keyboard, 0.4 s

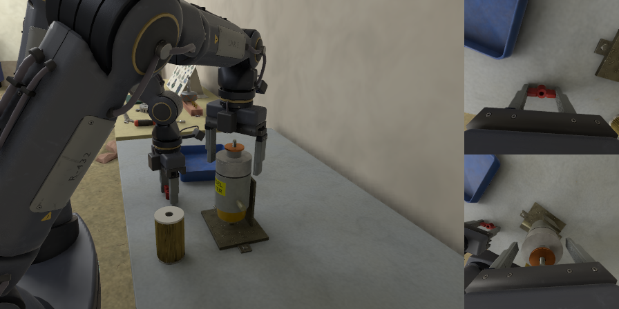R 14 271 602, 0 100 0, 87 0 -49, 98. L -144 414 715, 0 100 0, 51 0 -86, 53. Base. Camera 429, 1 39 92, 100 -4 0

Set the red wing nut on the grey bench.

R> s2 x36 L> r1 w1 z23
